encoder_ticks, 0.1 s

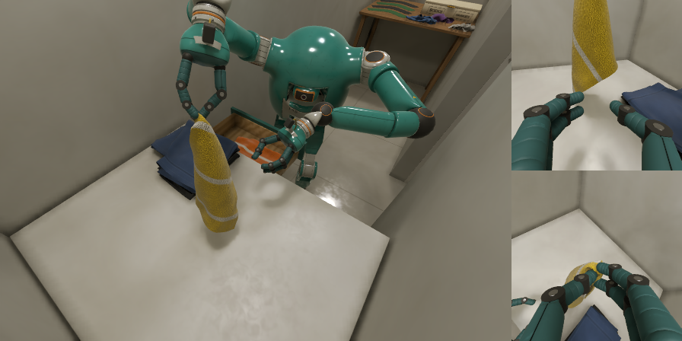R joints 145 54 -77 50 -95 83 -89, 735 -204 1222, 66 2 -75, 36 -88 30, 0, tips 0 -8 147, 12 8 148, -12 2 146. L joints 106 48 -66 109 -148 47 -29, 616 -96 986, 68 -64 -35, -69 -73 -1, 36, tips 0 27 145, 12 -26 147, -12 -26 147. Torso joints 366. Base. Camera 1078 -16 1490, -64 -13 -76, -23 97 2
3700,2657,1170,2619,967,2995,1031,0,0,-8,147,12,8,148,-12,2,146,3250,2597,1294,3289,365,2585,1721,36,0,27,145,12,-26,147,-12,-26,147,366,0,0,2048

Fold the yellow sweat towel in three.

3700,2654,1171,2614,966,2995,1066,0,0,8,139,12,-7,142,-12,-7,142,3250,2597,1295,3289,365,2584,1721,36,0,27,145,12,-26,147,-12,-26,147,366,0,0,2048
